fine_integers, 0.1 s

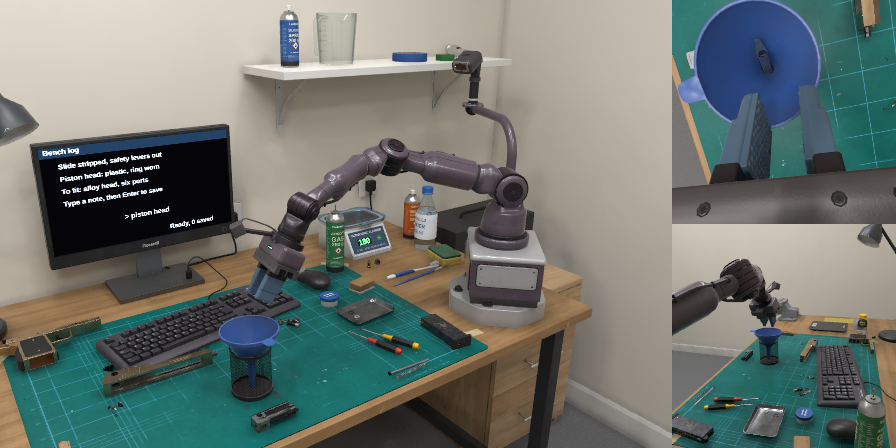R 485 421 193, 39 34 -86, 66 -75 0, 23. Camera 164 1433 700, 16 -93 -33, -98 -17 0
48458,42114,19254,-26800,-10073,-7394,2321

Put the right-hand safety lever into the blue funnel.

47622,35971,19874,-27453,-8673,-7808,2821
